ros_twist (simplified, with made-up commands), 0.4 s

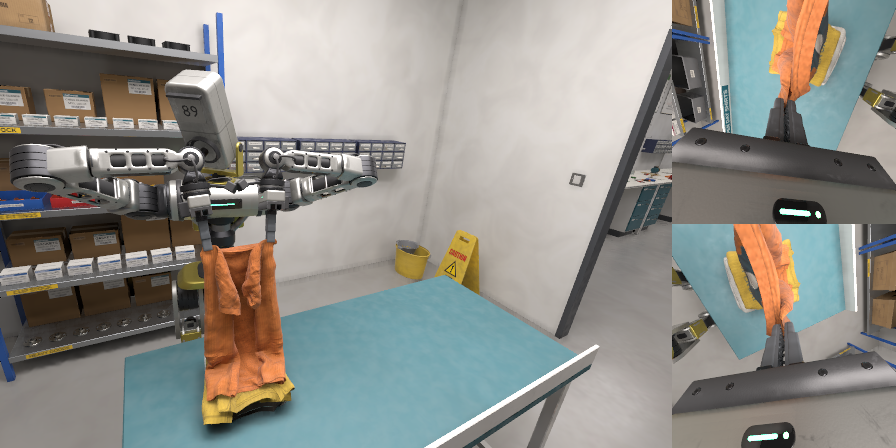R 337 -61 1204, 35 11 -93, 93 0 36, 4. L 335 95 1209, 35 -10 -93, -94 0 -35, 4. Base. Camera 1130 -99 1555, -85 41 -34, 41 91 8

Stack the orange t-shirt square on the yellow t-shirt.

right_twist: {linear: {x: -0.070, y: -0.003, z: -0.071}, angular: {x: 0.00, y: 0.20, z: 0.00}}
right_gripper: {position: 0.000}
left_twist: {linear: {x: -0.072, y: -0.002, z: -0.071}, angular: {x: 0.00, y: 0.18, z: 0.00}}
left_gripper: {position: 0.006}
cmd_vel: {linear: {x: 0.000, y: 0.000}, angular: {z: 0.000}}
